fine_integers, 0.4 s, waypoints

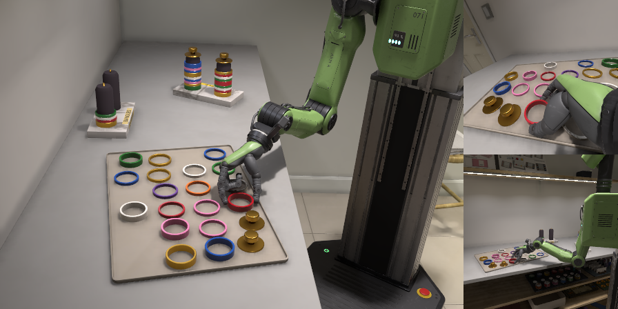R 576 -172 820, 49 47 -74, 69 -72 0, 37, tips 15 11 125, 15 81 126, 6 44 69, -10 41 61. Base. Camera 1401 349 1450, -74 -49 -47, -57 82 5
57615,-17157,81994,-25050,-10082,-9727,3691,1525,1052,12482,1485,8129,12560,622,4356,6857,-986,4136,6080,0,0,0

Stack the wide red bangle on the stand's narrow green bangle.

58545,-18082,85998,-25519,-9075,-8489,2222,1538,1426,12478,1508,7787,12554,620,4355,6843,-984,4137,6105,3,0,-1
